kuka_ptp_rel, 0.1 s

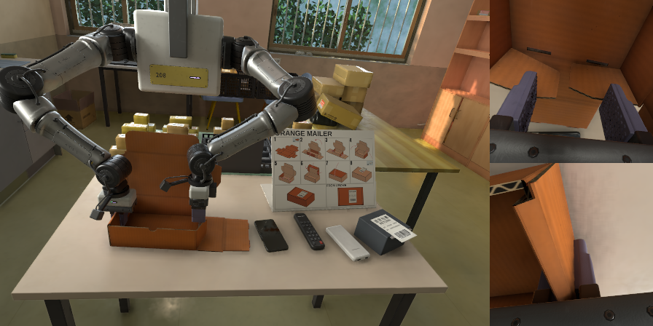R joints 75 29 -118 95 70 -57 -101, 463 -136 832, 0 0 -100, -5 -100 0, 10. L joints 81 26 -118 99 75 -61 -12, 469 104 883, 1 1 -100, -100 2 -1, 68. Torso joints 433. Base. Camera 1216 137 1436, -88 11 -45, 7 99 9

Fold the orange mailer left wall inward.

R: GRIP(4.9)
L: GRIP(68.0)
